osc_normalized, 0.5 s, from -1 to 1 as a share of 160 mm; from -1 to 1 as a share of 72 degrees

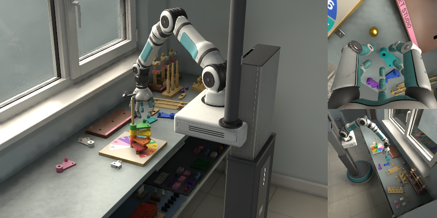R 578 -266 808, -2 -2 -100, 4 -100 2, 59, tips 0 -38 147, 36 -11 147, 22 30 147, -22 30 146, -36 -12 146. Base. Camera -567 1715 1865, 42 -81 -41, -89 -46 0

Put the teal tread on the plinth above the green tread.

[-0.032, -0.100, -0.125, 0.012, -0.012, 0.016, 0.25, 0.000, 0.000, 0.000, 0.000, 0.000, 0.000, 0.000, 0.000, 0.000, 0.000, 0.000, 0.000, 0.000, 0.000, 0.000, 0.000, 0.000, 0.000]
